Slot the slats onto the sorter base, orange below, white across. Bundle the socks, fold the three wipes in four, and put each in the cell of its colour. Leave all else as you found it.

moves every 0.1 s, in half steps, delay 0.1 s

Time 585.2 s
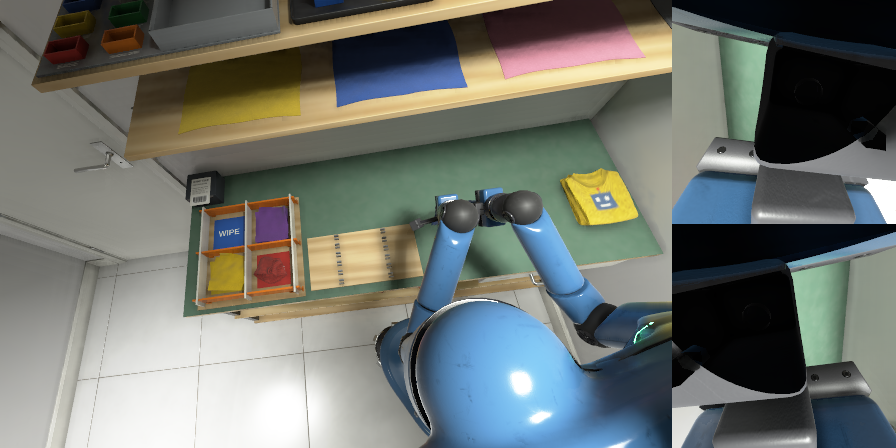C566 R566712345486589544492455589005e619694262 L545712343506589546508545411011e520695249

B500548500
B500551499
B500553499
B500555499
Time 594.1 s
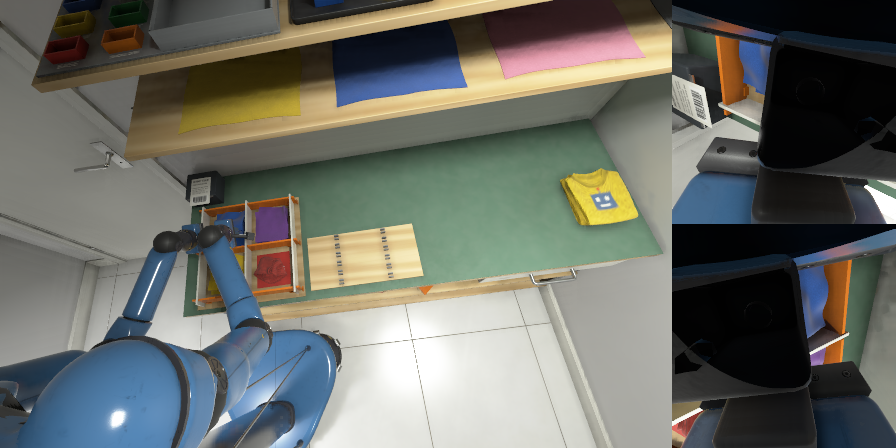C566 R378752349486590542491457590005e426692255 L357753347506590544508543410011e333693244

R500512486 L500510486
R501506492 L499506492
L499502496
hold
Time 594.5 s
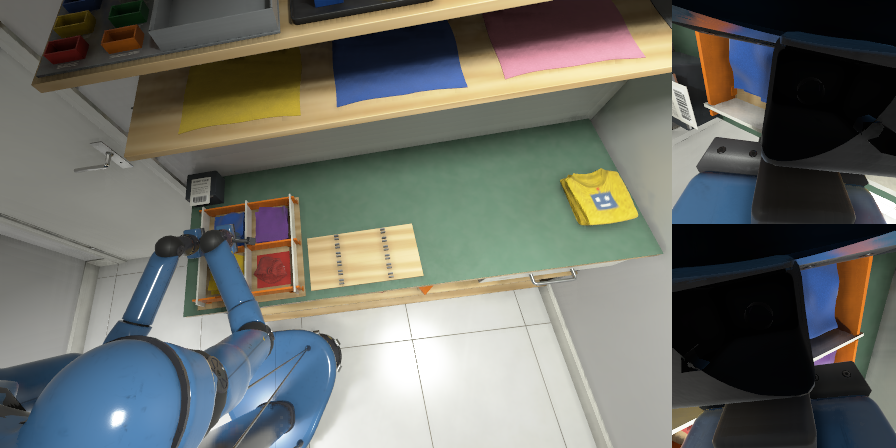C566 R378754347486590541491458590005e426692254 L357754345507590543508542410011e333693243

hold
hold
R502500498500500500510 L500500500500498500510
L500500500500498500508
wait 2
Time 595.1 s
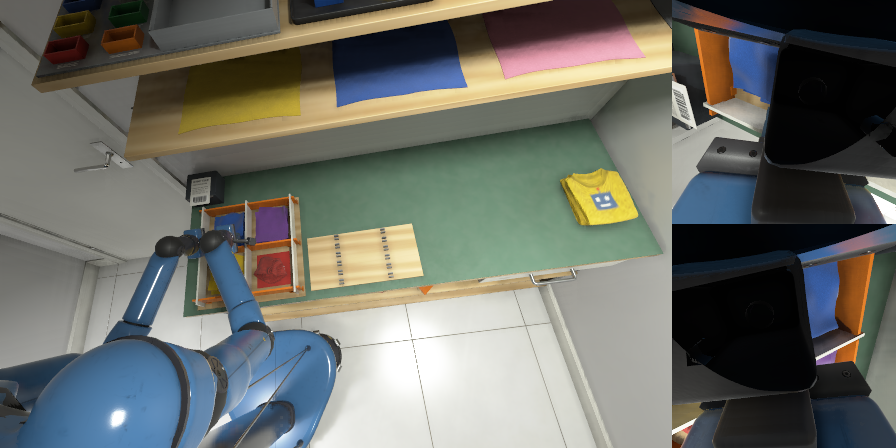C566 R378754347486590541491458590013e427692254 L357754345507590543509542410018e333693243

hold
hold
R498498500
hold
hold
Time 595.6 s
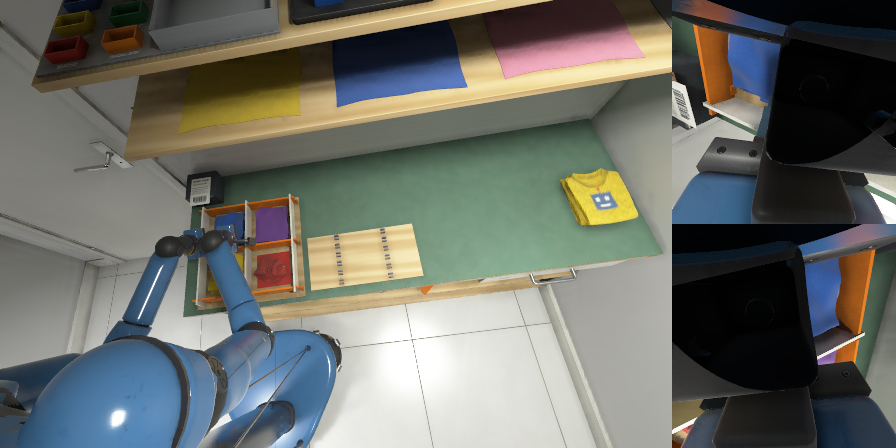C566 R378754347486590541491458590015e427692254 L357754345506590543509542410019e333693243

hold
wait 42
R501488494 L499488494
R502476488500500500504 L500474488
R503460482 L501460482
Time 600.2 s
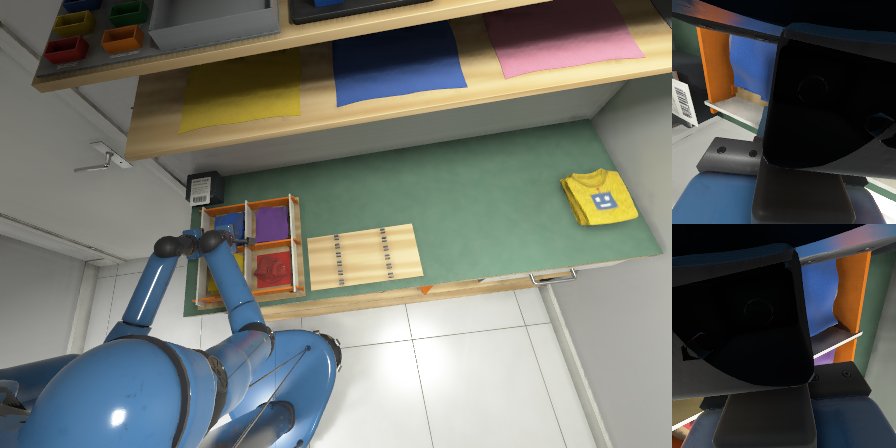C566 R379751346486590541491458590015e427693253 L357751344506590543509542410019e333694242

R503446480500500500507 L501446478500500500504
R505434481498500500500 L501434480498500500500
R511426483494500499505 L500428486494500499509
R528432488492502499500 L508432499492498501500
